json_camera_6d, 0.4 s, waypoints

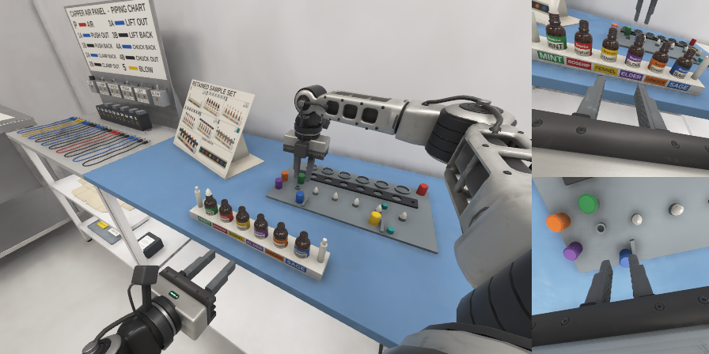R 105 -5 614, 0 84 54, 88 26 -40, 24. L -92 170 427, 49 -32 81, 87 27 -41, 41. Base. Camera 421, 0 -84 -55
{"right": {"position": [0.105, -0.005, 0.614], "rotation": [0.479, -0.476, 0.737, 0.878, 0.263, -0.400], "gripper": 0.024}, "left": {"position": [-0.092, 0.170, 0.427], "rotation": [0.085, -0.906, -0.414, 0.870, 0.270, -0.413], "gripper": 0.041}, "base": [0.000, 0.000, 0.000]}

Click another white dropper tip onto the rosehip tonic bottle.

{"right": {"position": [0.155, 0.006, 0.642], "rotation": [0.477, -0.480, 0.736, 0.879, 0.258, -0.400], "gripper": 0.024}, "left": {"position": [-0.093, 0.170, 0.427], "rotation": [0.085, -0.906, -0.414, 0.870, 0.270, -0.412], "gripper": 0.041}, "base": [0.000, 0.000, 0.000]}
